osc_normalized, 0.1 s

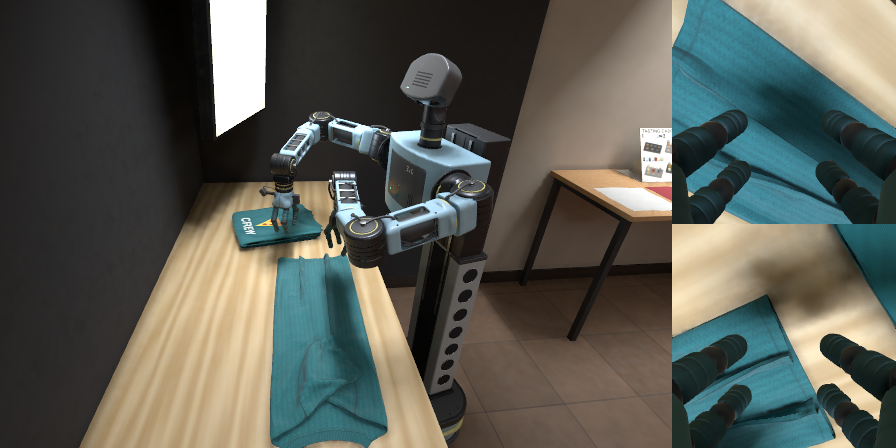R 424 -242 145, 0 0 -100, -61 -79 0, 43, tips 18 -30 131, 19 30 131, -19 30 132, -19 -30 131. L 282 -61 141, 0 1 -100, -37 93 1, 44, tips 19 30 131, 19 -30 131, -19 -30 131, -19 29 131. Base. Camera 655 877 778, -31 -82 -48, -94 33 4

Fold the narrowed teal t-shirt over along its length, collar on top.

[0.003, 0.018, -0.050, -0.003, 0.008, 0.074, 0.24, 0.000, 0.000, 0.000, 0.000, 0.000, 0.000, 0.000, 0.000, 0.000, 0.000, 0.000, 0.000, -0.019, -0.069, -0.049, -0.001, 0.002, -0.094, 0.25, 0.000, 0.000, 0.000, 0.000, 0.000, 0.000, 0.000, 0.000, 0.000, 0.000, 0.000, 0.000, 0.000, 0.000, 0.000]
